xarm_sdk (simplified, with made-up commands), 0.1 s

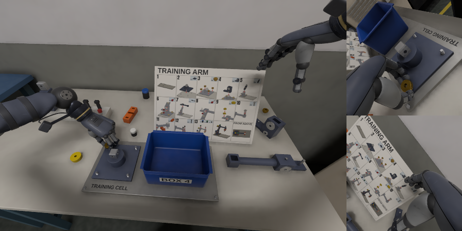R 490 -260 331, 0 0 -100, 94 34 0, 96, tips 15 -12 123, 21 106 124, 4 106 125, -13 107 122, -28 104 102. L 454 274 41, 0 -1 -100, 28 96 -1, 19, tips 16 -29 124, 23 -64 125, 5 -63 125, -10 -42 57, -22 -41 51. Base. Head 2 44. Camera 132 3 525, 71 3 -70, 4 -100 0
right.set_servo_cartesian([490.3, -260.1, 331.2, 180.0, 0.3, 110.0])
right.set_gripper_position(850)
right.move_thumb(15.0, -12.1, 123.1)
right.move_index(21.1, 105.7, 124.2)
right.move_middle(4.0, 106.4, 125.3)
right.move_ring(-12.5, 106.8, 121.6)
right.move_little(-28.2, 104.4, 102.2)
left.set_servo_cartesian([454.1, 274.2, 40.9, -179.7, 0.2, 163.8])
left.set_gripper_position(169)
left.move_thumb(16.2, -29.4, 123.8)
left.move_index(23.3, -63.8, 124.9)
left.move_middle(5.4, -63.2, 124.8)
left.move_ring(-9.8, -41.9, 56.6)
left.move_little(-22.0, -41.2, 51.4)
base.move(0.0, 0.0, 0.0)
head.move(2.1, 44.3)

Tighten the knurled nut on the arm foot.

right.set_servo_cartesian([490.4, -260.4, 331.1, 180.0, 0.2, 110.1])
right.move_thumb(14.9, -12.0, 123.1)
right.move_index(21.1, 105.6, 124.2)
right.move_middle(3.9, 106.3, 125.3)
right.move_ring(-12.6, 106.7, 121.6)
right.move_little(-28.2, 104.3, 102.2)
left.set_servo_cartesian([454.2, 274.3, 40.8, -180.1, -0.1, 136.3])
left.set_gripper_position(41)
left.move_thumb(15.1, -47.1, 117.9)
left.move_index(21.9, -54.4, 122.0)
left.move_middle(6.0, -55.3, 121.0)
left.move_ring(-9.9, -41.9, 56.7)
left.move_little(-21.8, -41.8, 50.7)
